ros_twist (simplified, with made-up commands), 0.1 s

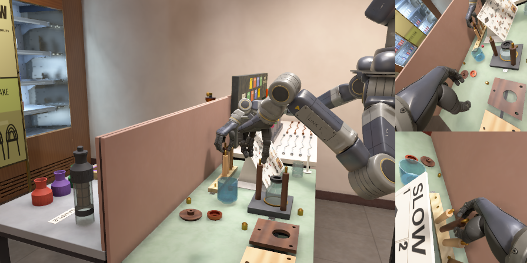R 665 -165 159, 0 0 -100, 69 72 0, 25, tips 16 28 123, 24 69 125, 6 67 124, -10 40 65, -21 39 59. L 419 368 299, 0 0 -100, -77 64 0, 51, tips 15 -14 125, 23 -80 126, 6 -80 125, -10 -40 66, -21 -39 60. Base. Camera 263 1254 559, 35 -91 -21, -93 -36 1

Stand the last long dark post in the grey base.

right_twist: {linear: {x: 0.000, y: 0.000, z: 0.000}, angular: {x: 0.00, y: 0.00, z: 0.00}}
right_gripper: {position: 0.028}
right_thumb: {thumb_x: -0.005, thumb_y: -0.091, thumb_z: 0.027}
right_index: {index_x: 0.008, index_y: 0.047, index_z: 0.017}
right_middle: {middle_x: 0.005, middle_y: 0.049, middle_z: 0.017}
right_ring: {ring_x: 0.000, ring_y: -0.003, ring_z: 0.020}
right_little: {little_x: 0.002, little_y: 0.000, little_z: 0.021}
left_twist: {linear: {x: 0.000, y: 0.000, z: 0.000}, angular: {x: 0.00, y: 0.00, z: 0.00}}
left_gripper: {position: 0.051}
left_thumb: {thumb_x: 0.000, thumb_y: 0.000, thumb_z: 0.000}
left_index: {index_x: 0.000, index_y: 0.000, index_z: 0.000}
left_middle: {middle_x: 0.000, middle_y: 0.000, middle_z: 0.000}
left_ring: {ring_x: 0.000, ring_y: 0.000, ring_z: 0.000}
left_little: {little_x: 0.000, little_y: 0.000, little_z: 0.000}
cmd_vel: {linear: {x: 0.000, y: 0.000}, angular: {z: 0.00}}
